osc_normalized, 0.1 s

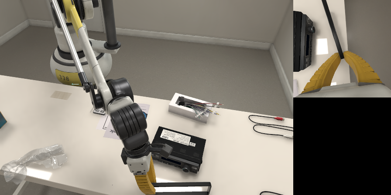R 653 541 43, 13 26 -96, 98 11 17, 9. Camera 953 597 694, -72 -17 -68, -22 98 0

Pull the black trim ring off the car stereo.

[0.022, -0.003, -0.002, 0.003, 0.007, -0.064, 0.94]
